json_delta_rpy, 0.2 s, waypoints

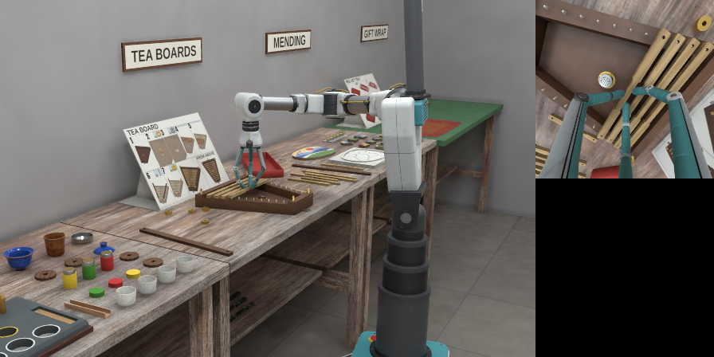R 582 -169 54, 0 0 -100, 98 -20 0, 20, tips 0 -6 199, 17 13 200, -17 14 200. Base. Camera -212 1920 687, 32 -91 -26, -94 -33 1

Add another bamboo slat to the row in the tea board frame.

{"arm": {"position": {"x": 0.4, "y": -0.2, "z": -3.9}, "grip": 0.03, "thumb": {"thumb_x": 0.0, "thumb_y": 4.5, "thumb_z": -1.6}, "index": {"index_x": -0.3, "index_y": -3.2, "index_z": -0.4}, "middle": {"middle_x": -0.5, "middle_y": -2.7, "middle_z": -0.1}}, "base": {"forward": 0.1, "left": 0.0, "turn_left": 0.0}}
